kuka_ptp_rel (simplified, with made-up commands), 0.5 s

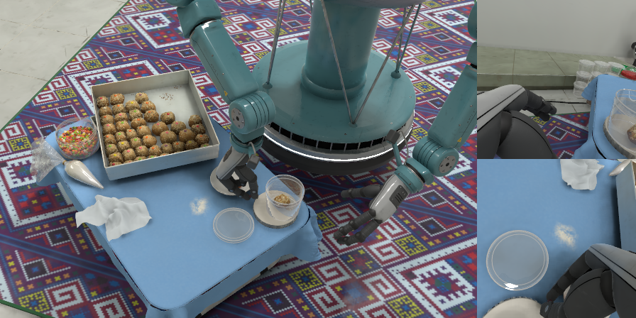R joints 42 15 -64 64 18 -65 143, 435 -115 34, 0 50 -87, 0 -87 -50, 0, tips 16 37 124, 16 56 125, 6 44 72. L joints 30 13 -50 34 0 31 76, 428 90 32, 3 -76 -65, -100 -3 0, 96, tips 15 12 123, 21 -106 124, 4 -106 125. Torso joints 25. Camera 1102 39 851, -67 -18 -72, -28 96 2

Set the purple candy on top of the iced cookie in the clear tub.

R: PTP_REL {A1 -0.45, A2 1.68, A3 0.43, A4 4.08, A5 0.04, A6 -2.39, A7 0.37}
L: PTP_REL {A1 -0.02, A2 0.02, A3 0.01, A4 0.05, A5 0.00, A6 -0.02, A7 -0.01}
